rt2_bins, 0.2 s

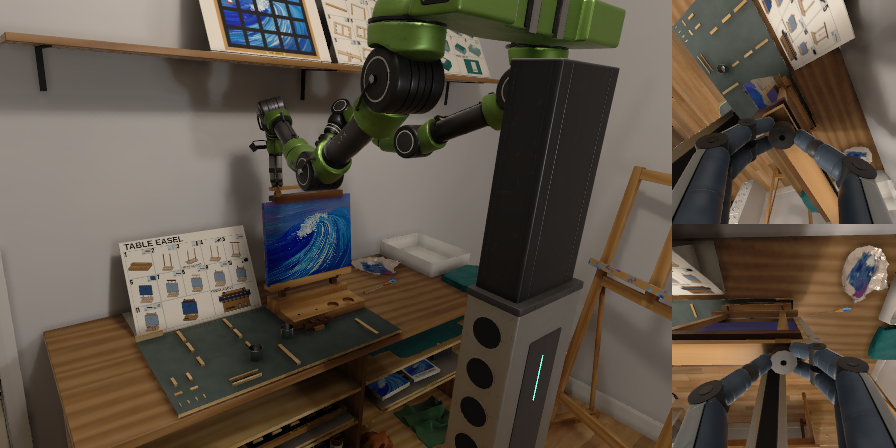R 727 -114 459, -14 -1 -99, 7 -100 0, 18, tips 0 -20 143, 12 14 145, -12 15 145. L 730 104 457, -14 0 -99, 81 -58 -12, 19, tips 0 18 143, 12 -18 146, -12 -17 146. Base. Camera -544 857 773, 75 -59 -29, -61 -79 6

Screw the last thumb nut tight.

0 128 128 128 116 126 43 248 128 128 128 128 127 128 128 126 128 128 128 128 116 126 45 247 128 131 130 128 126 129 128 126 130 128 128 128
